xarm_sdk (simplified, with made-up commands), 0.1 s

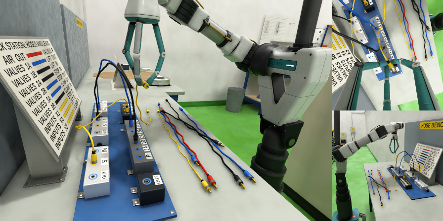R 601 46 253, 0 -3 -100, -62 78 -2, 6, tips 0 -6 197, 13 9 200, -6 1 197. Base. Camera 682 523 354, -29 -89 -35, -96 29 6
arm.set_servo_cartesian([601.4, 46.4, 253.4, -178.7, -0.9, -141.5])
arm.set_gripper_position(31)
arm.move_thumb(0.0, -6.4, 196.8)
arm.move_index(13.1, 9.1, 199.5)
arm.move_middle(-6.4, 0.7, 196.6)
base.move(0.0, 0.0, 0.0)

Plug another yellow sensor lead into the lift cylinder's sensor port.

arm.set_servo_cartesian([647.4, -14.4, 280.3, -160.4, -10.4, -139.3])
arm.set_gripper_position(13)
arm.move_thumb(0.0, 4.4, 192.8)
arm.move_index(-8.0, -5.6, 190.5)
arm.move_middle(7.8, -4.9, 190.8)
base.move(0.1, 0.0, 0.0)
